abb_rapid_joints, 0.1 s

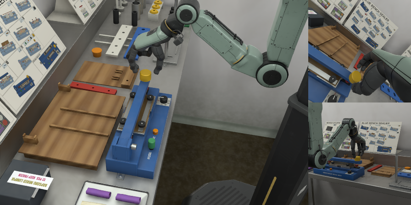R joints -38 -6 131 1 -88 -2, 397 276 161, 0 0 -100, 77 64 0, 55, tips 19 19 148, 30 93 150, 8 93 149, -14 48 79. Torso joints 798. Base. Camera -379 912 855, 57 -50 -65, -63 -77 4
MoveAbsJ [-37.8,-5.8,131.2,1.1,-88.3,-1.7], vmax, fine, tool0;
g_MoveTo 55.2;
Set_thumb [19.3,18.9,148.2];
Set_index [30.3,93.0,150.0];
Set_middle [8.3,93.3,149.4];
Set_ring [-13.8,48.2,79.2];
Set_torso [798.4];
Set_base [0.0,0.0,0.0];

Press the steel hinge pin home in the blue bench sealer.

MoveAbsJ [-37.0,-4.8,133.2,1.9,-91.4,-2.7], vmax, fine, tool0;
g_MoveTo 55.1;
Set_thumb [19.4,18.1,148.0];
Set_index [30.2,93.1,150.0];
Set_middle [8.3,93.2,149.4];
Set_ring [-13.8,48.2,79.4];
